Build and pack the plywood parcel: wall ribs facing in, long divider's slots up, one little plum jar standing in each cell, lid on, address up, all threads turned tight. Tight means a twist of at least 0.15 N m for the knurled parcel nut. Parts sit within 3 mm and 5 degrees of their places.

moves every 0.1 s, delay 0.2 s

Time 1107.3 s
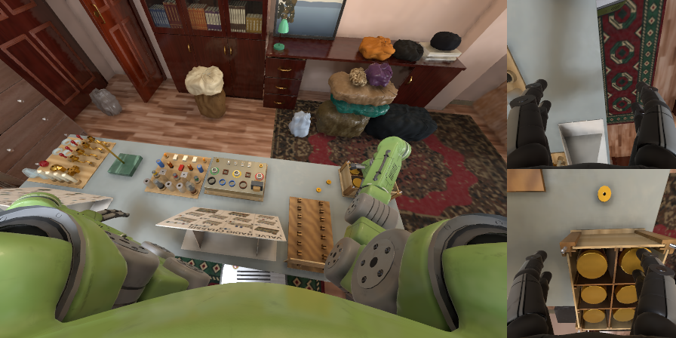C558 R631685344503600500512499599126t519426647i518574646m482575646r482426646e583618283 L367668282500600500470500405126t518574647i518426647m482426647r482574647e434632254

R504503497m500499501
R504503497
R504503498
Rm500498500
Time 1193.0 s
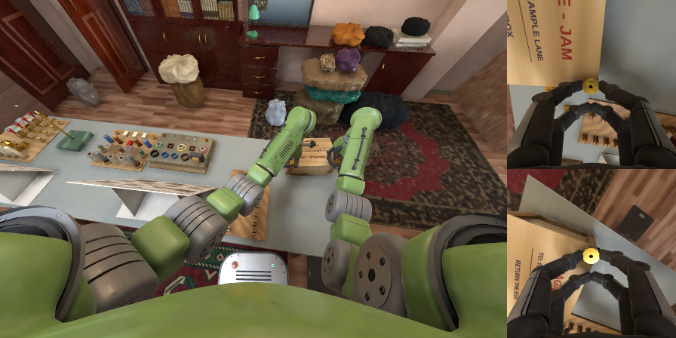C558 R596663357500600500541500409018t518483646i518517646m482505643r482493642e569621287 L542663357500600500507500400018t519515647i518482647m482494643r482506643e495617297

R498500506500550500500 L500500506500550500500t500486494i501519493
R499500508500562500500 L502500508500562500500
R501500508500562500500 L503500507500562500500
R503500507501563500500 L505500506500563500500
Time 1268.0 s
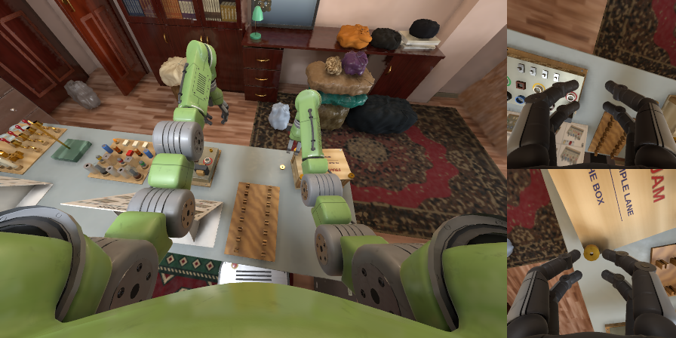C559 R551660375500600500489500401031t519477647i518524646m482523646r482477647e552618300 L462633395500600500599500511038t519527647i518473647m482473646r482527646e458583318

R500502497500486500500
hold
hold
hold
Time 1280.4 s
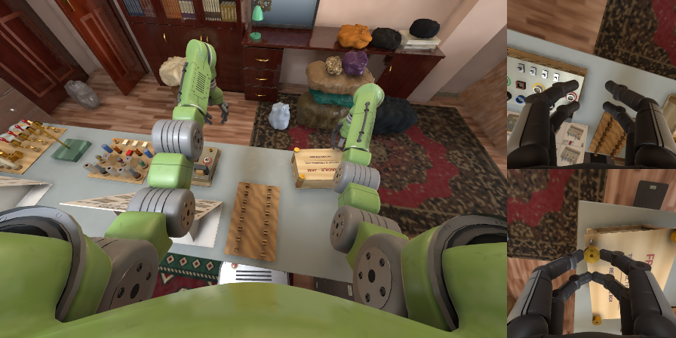C559 R600656376500600500499500400018t519484646i518518646m482506642r482494642e575610305 L462633395500600500599500511038t519527647i518473647m482473646r482527646e457582318

R498500499
hold
R498500498
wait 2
R507502496500481500500
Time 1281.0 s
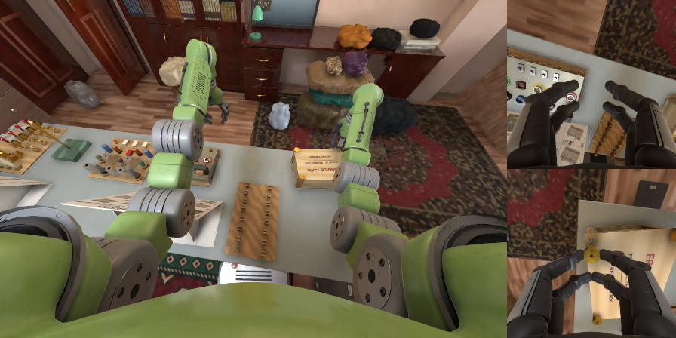C559 R600656376500600500498500400018t519484646i518518646m482506642r482494642e575611305 L462633395500600500599500511038t519527647i518473647m482473646r482527646e458582318

R513504494500464500500
R510505494500470500500
R503505497501486500500
R500504498
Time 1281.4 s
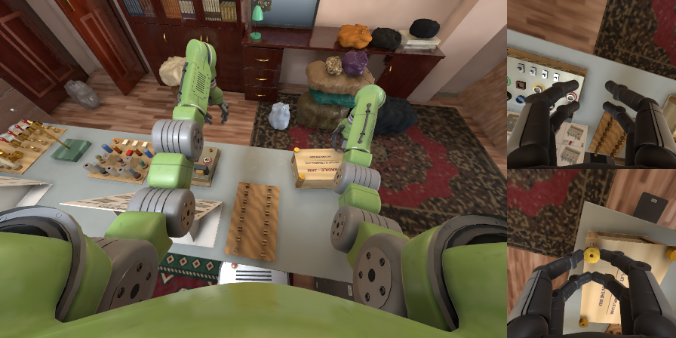C559 R603657375500600499523500403018t519484646i518518646m482506642r482494642e576612304 L462633395500600500599500511038t519527647i518473647m482473646r482527646e458582318

R499503498
hold
R499501499
hold
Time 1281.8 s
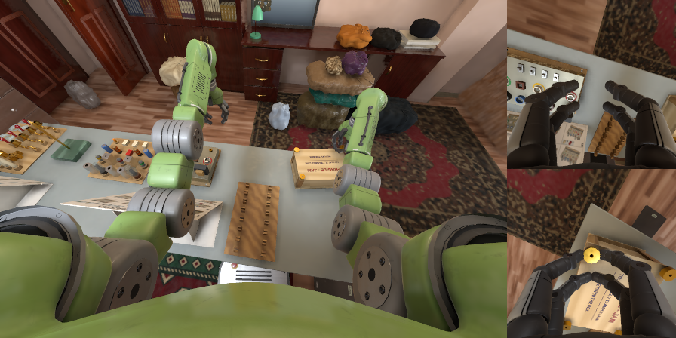C559 R604658374499600500535500406018t519484646i518518646m482506642r482494642e576613303 L462633395500600500599500511038t519527647i518473647m482473646r482527646e457582318

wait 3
R499500499
R499501499
R499502499
R500502499
R500502499
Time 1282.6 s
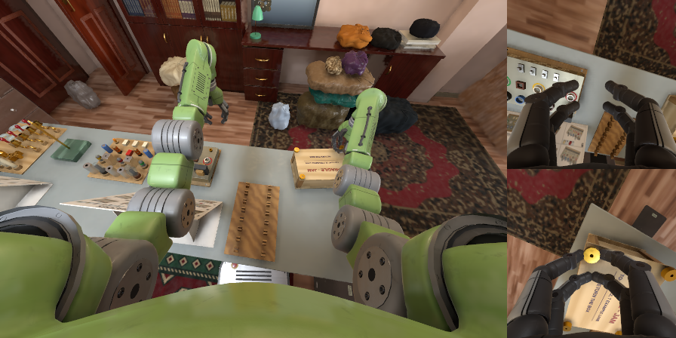C559 R604659374500600500535500406018t519484646i518518646m482506642r482494642e576613303 L462633395500600500599500511038t519527647i518473647m482473646r482527646e458582318

R499502499
R499503499
R499503499
hold
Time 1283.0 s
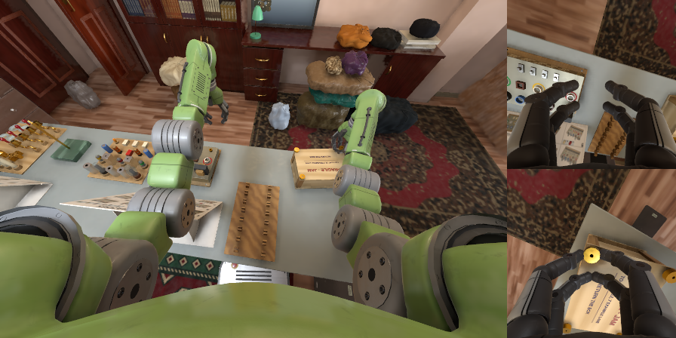C559 R604660374500600500535500406018t519484646i518518646m482506642r482494642e576613303 L462633395500600500599500511038t519527647i518473647m482473646r482527646e457582318

hold
R499501502500524500500
R499501506500549500500
R500500508500562500500
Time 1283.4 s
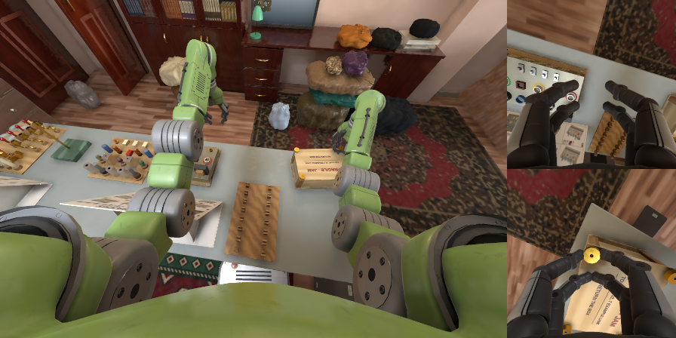C559 R604660375500600500532500405018t519484646i518518646m482506642r482494642e576613304 L462633395500600500599500511038t519527647i518473647m482473646r482527646e458582318

R502500507500563500500
R504500506500563500500
R506501505500564500500
R507501503500563500500
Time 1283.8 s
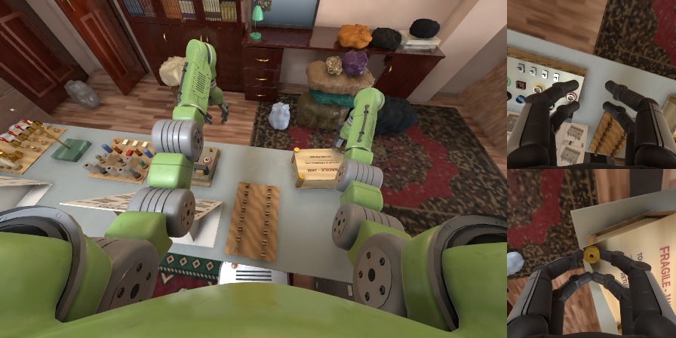C559 R605660378500600500449500414018t519484646i518518646m482506642r482494642e577608306 L462633395500600500599500511038t519527647i518473647m482473646r482527646e458582318

R508500502500563500500
R508501499500563500500
R509500497500563500500
R508500495500563500500
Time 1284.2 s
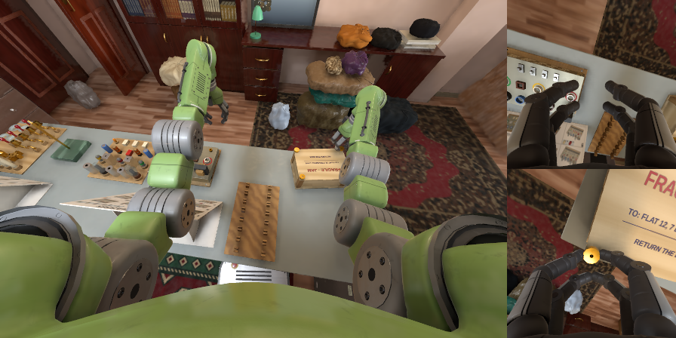C559 R608660380500600500401500486018t519484646i518518646m482506642r482494642e579602308 L462633395500600500599500511038t519527647i518473647m482473646r482527646e457582318

R507500494500563500500
R506500492500563500500
R504500490500563500500
R502501489500563500500
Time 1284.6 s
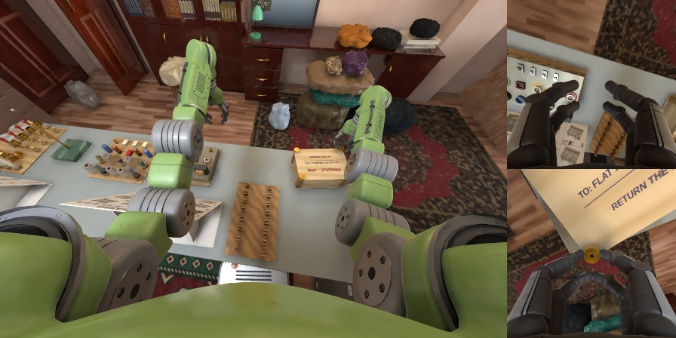C559 R611660379500600500420500560018t519484646i518518646m482506642r482494642e580599307 L462633395500600500599500511038t519527647i518473647m482473646r482527646e457582318

R500501489500563500500
R498500489500563500500e498497494
R496500490500563500500e497502495
R494501491500563500500e496504496
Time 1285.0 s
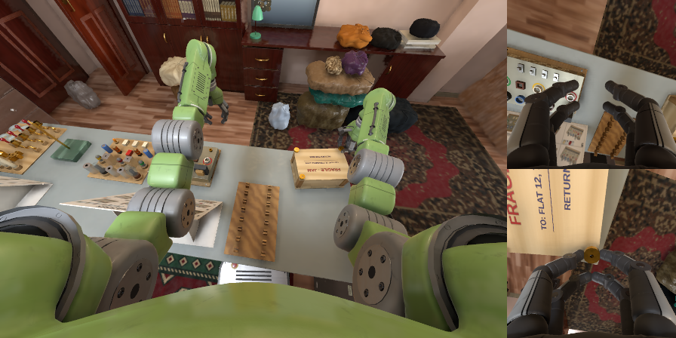C559 R613660375500600500509500600018t519484646i518518646m482506642r482494642e580597304 L462633395500600500599500511038t519527647i518473647m482473646r482527646e457582318

R492501492500563500500
R491500494500563500500e495500497
R490500495500563500500e495500499
R490500498500563500500e496500500 Le500501502
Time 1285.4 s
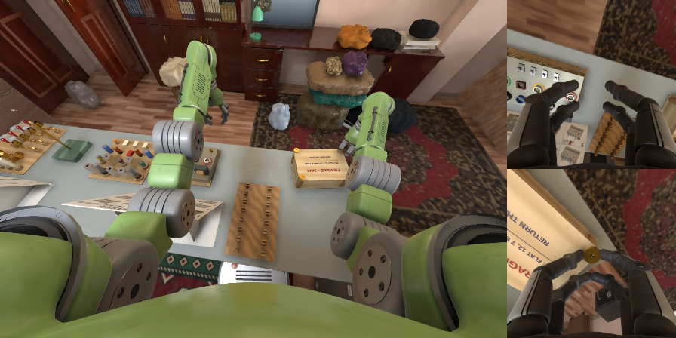C559 R611661372500600500576500565018t519484646i518518646m482506642r482494642e579600301 L462633395500600500599500511038t519527647i518473647m482473646r482527646e457583318

R490501500500563500500e496498502
R490500501500563500500e497499504
R491500503500559500500e498496506
R495501502500538500500
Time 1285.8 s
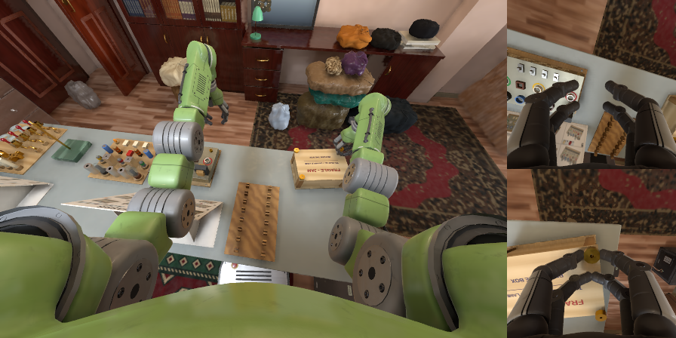C559 R607661372500600500595500470018t519484646i518518646m482506642r482494642e576600300 L462633395500600500599500511038t519527647i518473647m482473646r482527646e458584318

R498500500500516500500
hold
hold
R500500498500498500500t500510496i500485494m500495498r500505498
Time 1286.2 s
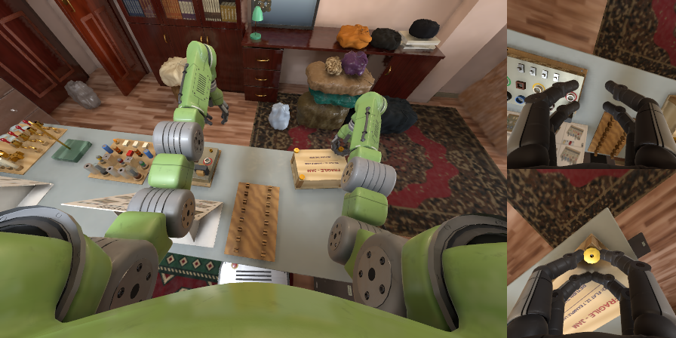C559 R605661373500600500572500431018t519484646i518518646m482506642r482494642e576599301 L462634395500600500599500511038t519527647i518473647m482473646r482527646e458584318

R500498497500495500500t500503499i500495499m500498500r500502500
R501498497500491500500t500499500i500501500m500501500r500499500
R502497497500485500500t500499500m500501500r500499500
R504496496500468500500t500499500i500502500m500502500r500498500
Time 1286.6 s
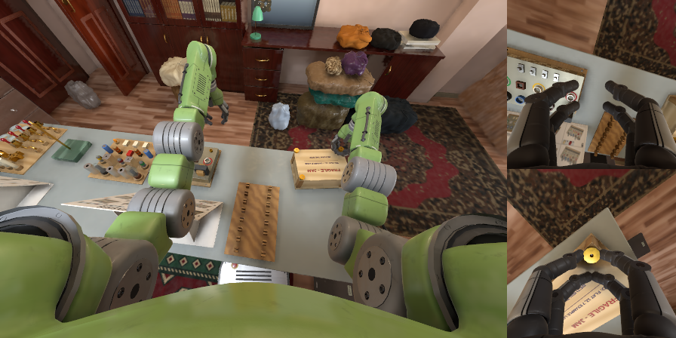C559 R605661372500600500574500433019t519483647i518518646m482507642r482494642e576599300 L462634395500600500599500511038t519527647i518473647m482473646r482527646e458584318

R506496496501450500500t500499500i500503500m500502500r500498500
R508498497500441500500t500495499i500506500m500508501r500492501
R508500498500439500500t500495499i500504500m500511502r500489502
R508501501500439500500i500502500m500511503r500489503
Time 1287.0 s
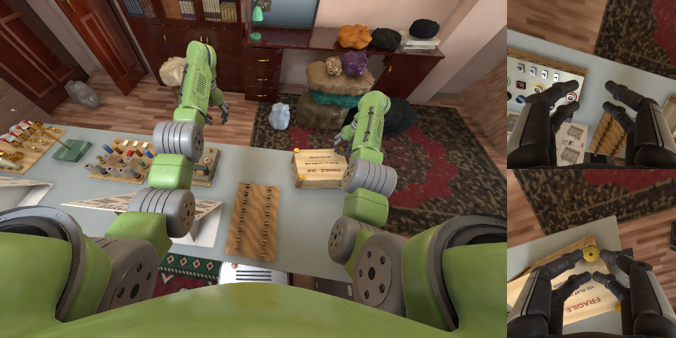C559 R607660372500600500596500471024t519481647i518520647m482509643r482492643e577601300 L462633395500600500599500511038t519527647i518473647m482473646r482527646e458584318

R508501503500439500500t500499500m500508502r500492502
R507500504500439500500m500505502r500495502
R505500505500438500500m500503501r500497501
R503500507500438500500r500498501
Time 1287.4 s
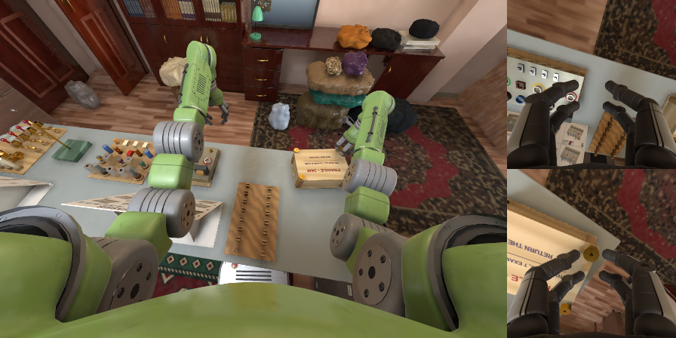C559 R611660372500600500584500554032t519476646i518524647m482520645r482480645e579603301 L462633395500600500599500511038t519527647i518473647m482473646r482527646e457584318

R502499508500439500500
R500499508501439500500
R498500508501439500500
R495500507500439500500
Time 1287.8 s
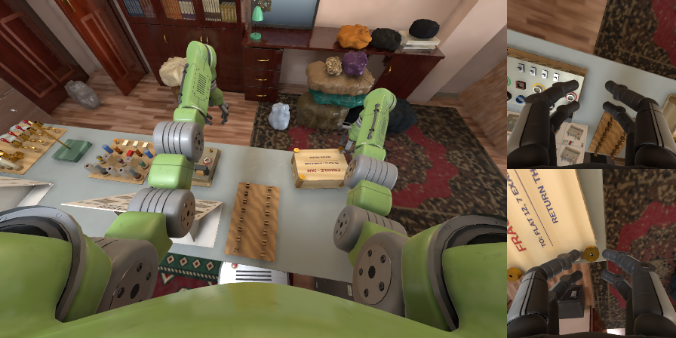C559 R613660376500600499502501600032t519476646i518524647m482523646r482477647e581603306 L462633395500600500599500511038t519527647i518473647m482473646r482527646e457584318

R494500506500439500500
R492500505501439500500
R491500503501439500500
R490499502501439500500
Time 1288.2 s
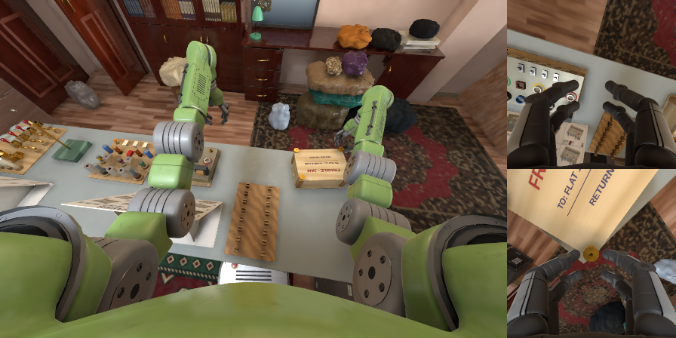C559 R611660379500600499432500573032t519476646i518524647m482523646r482477647e581602308 L462633395500600500599500511038t519527647i518473647m482473646r482527646e457584318

R490500500500439500500
R490500498500439499500
R490500496500439500500
R491500493500439500500
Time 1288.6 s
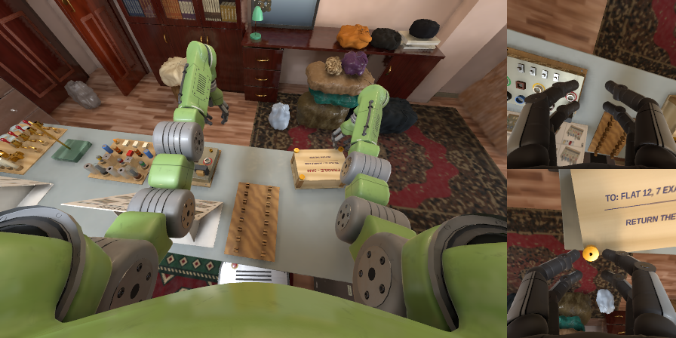C559 R608660380500600500400500496032t519476646i518524647m482523646r482477647e579605308 L462633395500600500599500511038t519527647i518473647m482473646r482527646e457584318

R492501492500439500500
R494501491500439500500
R496501490500439500500
R498502489500438500500
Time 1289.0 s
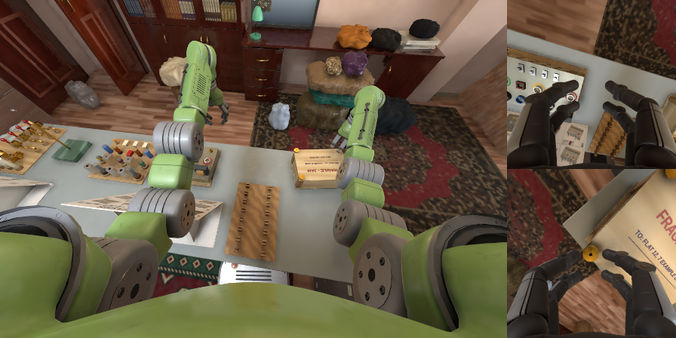C559 R604660378500600500448500415032t519476646i518524647m482523646r482477647e577610306 L462633395500600500599500511038t519527647i518473647m482473646r482527646e458584318

R500505490500443500500
R500504494500463500500
hold
R499500498
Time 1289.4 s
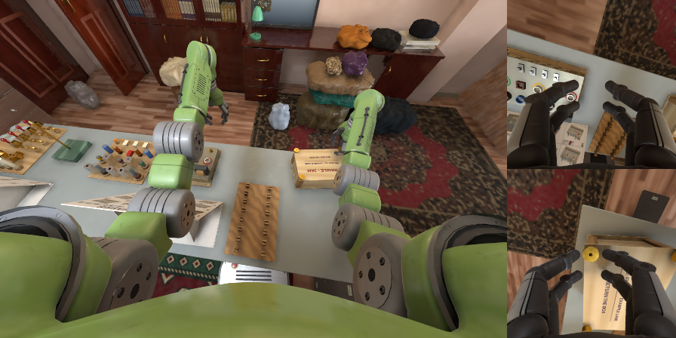C559 R604660375500600500520500402032t519476646i518524647m482523646r482477647e576614304 L462633395500600500599500511038t519527647i518473647m482473646r482527646e458584318

hold
Re502504505
hold
Re502502505
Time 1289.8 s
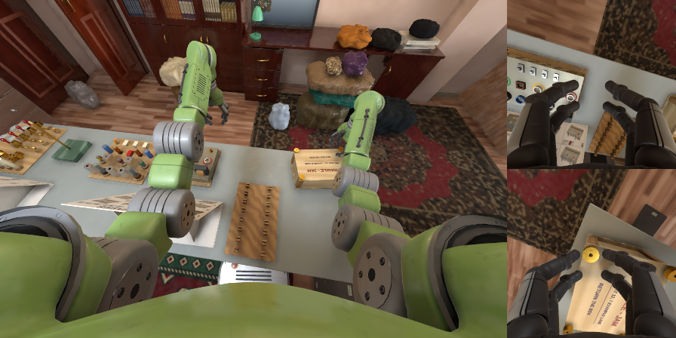C559 R604661374500600500532500405032t519476646i518524647m482523646r482477647e576615303 L462633395500600500599500511038t519527647i518473647m482473646r482527646e458584318

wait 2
R499500499500501500500t500502500i500497500m500498500r500503500
Rt500507500i500495500m500496500r500505500
R499500499500501500500t500504500i500495500r500505500
Rt500504500i500495500m500496500r500505500
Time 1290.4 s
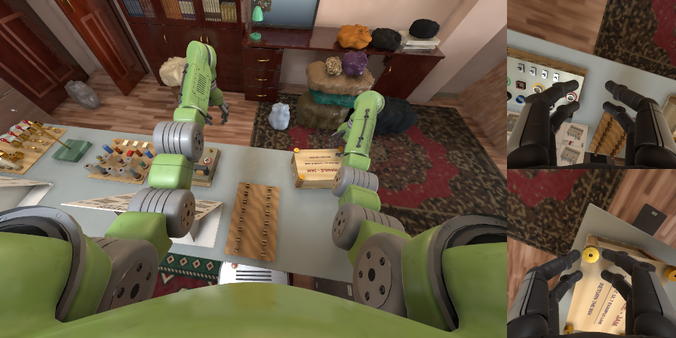C559 R604661374500600500531500405027t519479646i518522647m482521646r482479647e576615303 L462633395500600500599500511038t519527647i518473647m482473646r482527646e458584318

Rt500499500i500495500m500496500r500505500
R499500500500504500500m500496500
R499500503500524500500t500504499i500494498m500495499r500506498
R499500506500546500500t500514495i500482492m500484493r500517492
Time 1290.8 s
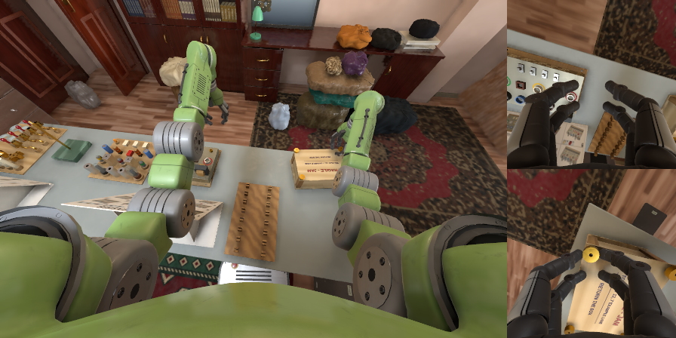C559 R604661374500600500529500404022t519480646i518518647m482517646r482485647e576615304 L462633395500600500599500511038t519527647i518473647m482473646r482527646e458584318

R500500508501559500500t500521491i500471485m500475487r500526486e502493509 Le500496502
R501500508500562500500r500521489e503492508
R504499507500563500500t500518493i500473488m500485493r500515493e504488508
R505499506500563500500t500517493i500475489m500486494r500513494e504485507
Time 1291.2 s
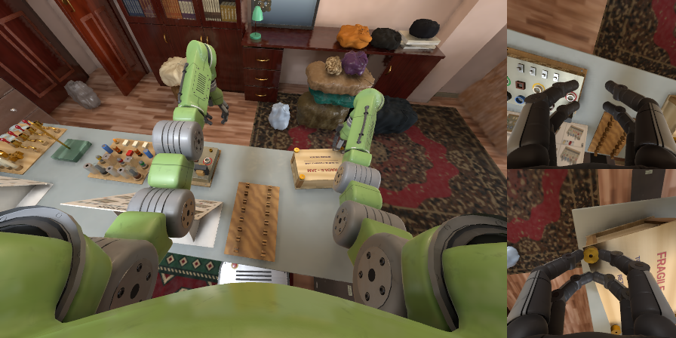C559 R604660378500600500456500410017t519483646i518516646m482507642r482496642e577611306 L462632395500600500599500511038t519527647i518473647m482473646r482527646e457582318

R507499504500563499500i500476489m500487494r500512494e504487507
R508500502500563499500t500515494i500477490m500489495r500510495
R508500500500563500500t500514495i500479491m500490496r500509496
R509499498500563500500t500513495i500480492m500492496r500508496
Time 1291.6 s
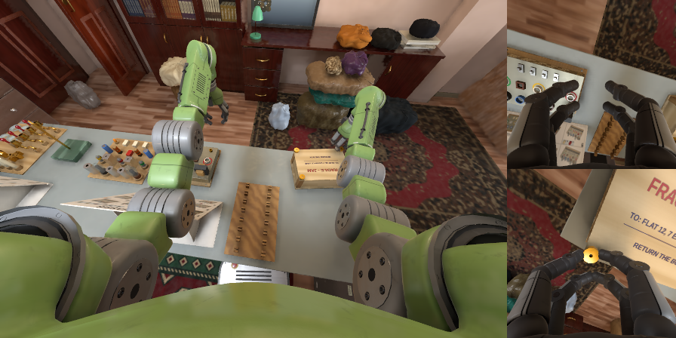C559 R607661380500600500402500478018t519483646i518516646m482507643r482496642e579607308 L462633395500600500599500511038t519527647i518473647m482473646r482527646e457583318

R508500496500563500500t500513495i500481492r500507496
R507500494500563499500t500512496i500483493m500493497r500506497
R506500492500562500500t500511496m500494498r500505498
R505500491500563500500i500484494m500495498e502498495
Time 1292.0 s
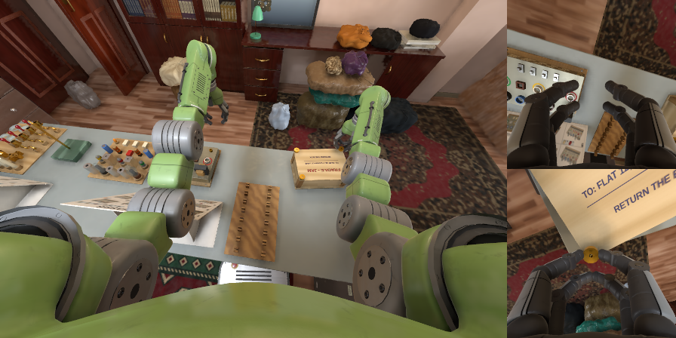C559 R611661379500600500422500563018t519483646i518516646m482507643r482495643e580604308 L462633395500600500599500511038t519527647i518473647m482473646r482527646e457583318

R503500490500563500500r500505498e501502496
R501500489500563500500t500510496i500485494m500496498r500504498
R498500489500563500500
R496500489500563500500i500486495
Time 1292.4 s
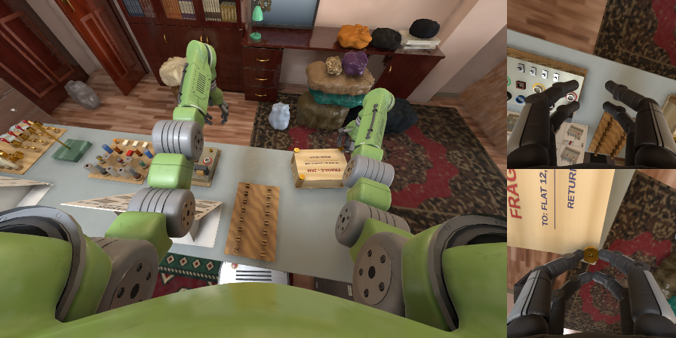C559 R613661376500600500489500599018t519483646i518517646m482507643r482495643e581605306 L462633395500600500599500511038t519527647i518473647m482473646r482527646e457583318

R494500490500563500500t500509497r500503499
R493500491500563500500
R491500493499563500500
R490500495500562500500m500497499
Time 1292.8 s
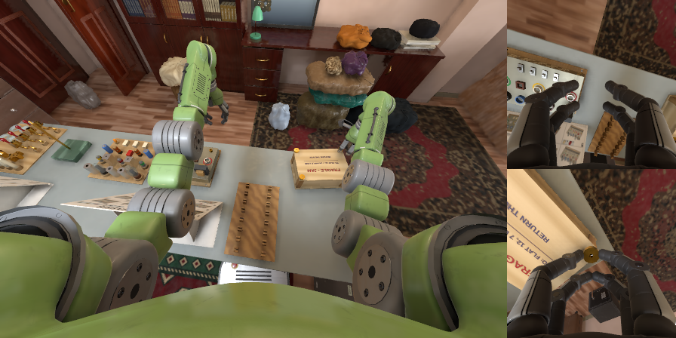C559 R611661372500600501579500562018t519483646i518517647m482507643r482495643e579605301 L462633395500600500599500511038t519527647i518473647m482473646r482527646e457583318

R490500497500562500500i500486495
R489500499500563500500e496493502
R490500501500563500500i500487495m500497499r500502499
R491500503500559500500
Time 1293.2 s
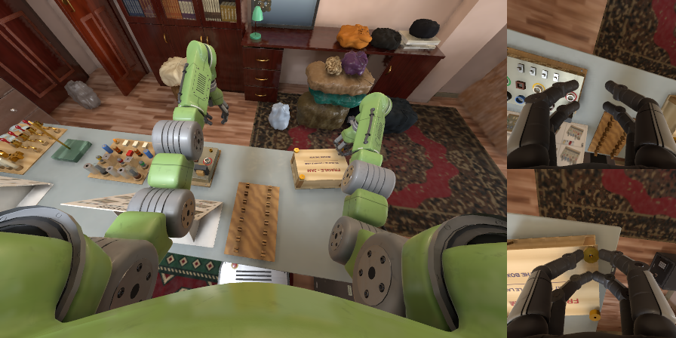C559 R608661372500600500599500489019t519483646i518517647m482508643r482495643e577603300 L462633395500600500599500511038t519527647i518473647m482473646r482527646e457583318

R494500502500539500500t500508497m500498499
Ri500488496
hold
hold
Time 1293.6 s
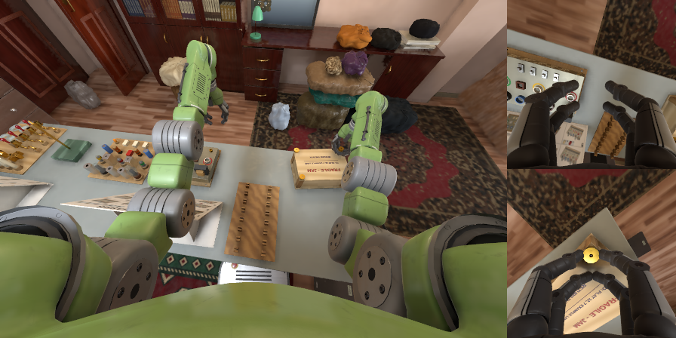C559 R605661373500600500570500429019t519483646i518517647m482508644r482494643e576599301 L462633395500600500599500511038t519527647i518473647m482473646r482527646e457583318

R499500498500498500500t500504499i500494498m500499500r500501500
R499500498500496500500t500501500i500499500m500499500r500500501
R500499498500491500500t500499500i500501500m500501500r500499500
R501498497500484500500t500498500i500501500m500502500r500498500
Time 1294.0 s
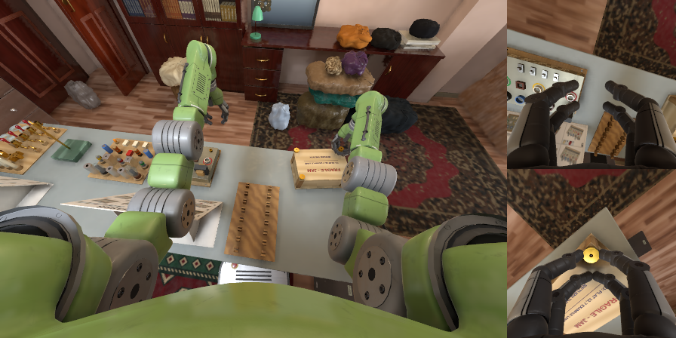C559 R605661373500600500572500430019t519482647i518517647m482508644r482494644e576599301 L462633395500600500599500511038t519527647i518473647m482473646r482527646e457583318

R504497496501468500500t500498500i500502500m500503500r500498500
R506497496501451500500t500497500i500502500m500503500r500497500
R508498496500441500500t500495499i500505499m500510501r500488501
R508499498500439500500t500497500m500511502r500487502
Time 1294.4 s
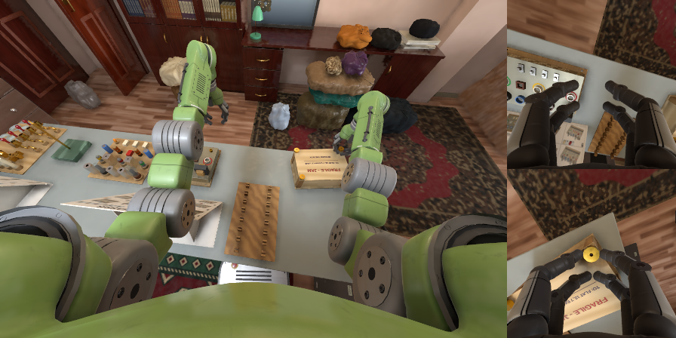C559 R606660372500600500591500458024t519480647i518520647m482510644r482492644e576600300 L462633395500600500599500511038t519527647i518473647m482473646r482527646e458583318

R508500500500439500500i500502500r500489502
R508500503500440500500m500506501r500493501
R507500504500440500500m500503501r500496501
R506500505500439500500
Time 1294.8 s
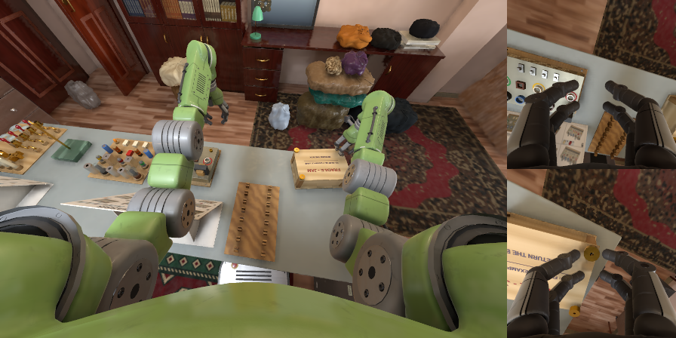C559 R610659372500600500591500541032t519476647i518524647m482521646r482480646e578602301 L462633395500600500599500511038t519527647i518473647m482473646r482527646e457583318

R504500506500440500500
R502500508501439500500
R500500508501440500500
R498500508501439500500
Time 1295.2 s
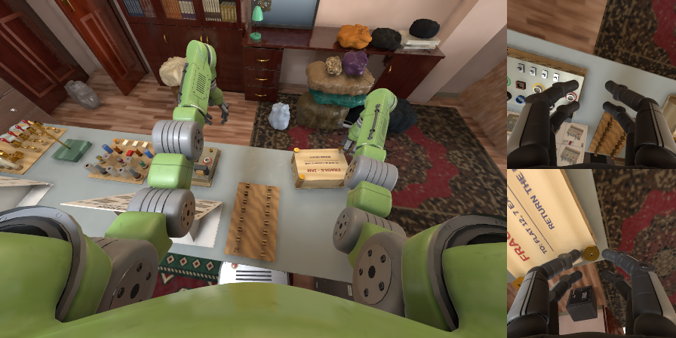C559 R612659375500600499528501596031t519476647i518523647m482523646r482477646e580603304 L462633395500600500599500511038t519527647i518473647m482473646r482527646e457583318

R496500507500440499500
R494500506500440499500
R493500505500439500500
R492499504501439500500
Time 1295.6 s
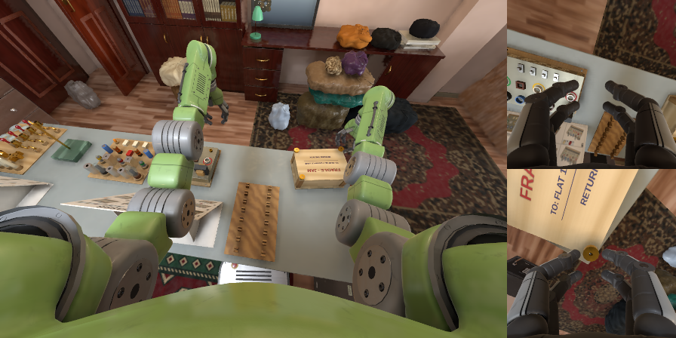C559 R612660378500600500446500584031t519477647i518523647m482523646r482477646e581603307 L462633395500600500599500511038t519527647i518473647m482473646r482527646e457583318

R490500502501439500500
R489500500500439500500
R490500499500440500500
R491500497500440500500
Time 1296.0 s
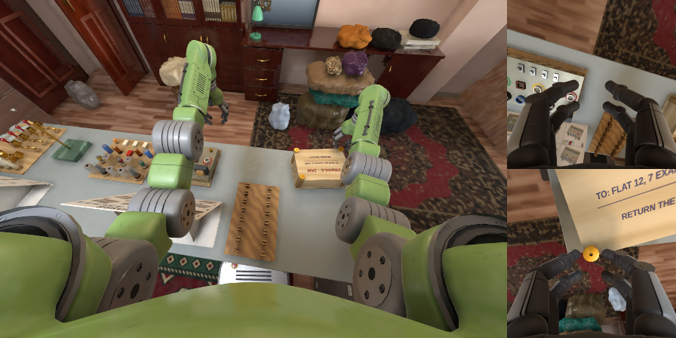C559 R608659380500600500400500502031t519477647i518523647m482523646r482477646e579605308 L462633395500600500599500511038t519527647i518473647m482473646r482527646e457583318

R491500494500440500500
R492500493500440500500
R493501491500440500500
R495501490500440500500
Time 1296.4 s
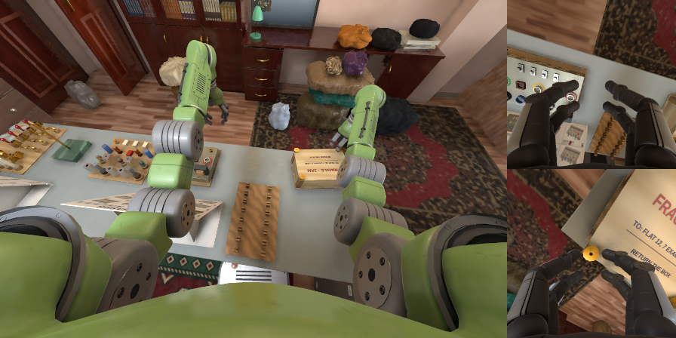C559 R605659379500600500433500426031t519477647i518523647m482523646r482477646e577608307 L462633395500600500599500511038t519527647i518473647m482473646r482527646e457583318

R497503490500439500500
R499504491500443500500
R499504493500464500500
R500502496500486500500
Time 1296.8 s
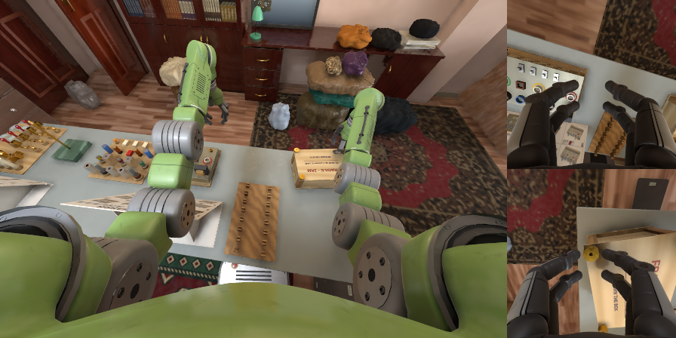C559 R604660376500600500502500400031t519477647i518523647m482523646r482477646e576612305 L462633395500600500599500511038t519527647i518473647m482473646r482527646e458583318

hold
R499500499
hold
hold
R499500499500501500500t500503500i500496500m500498500r500502500
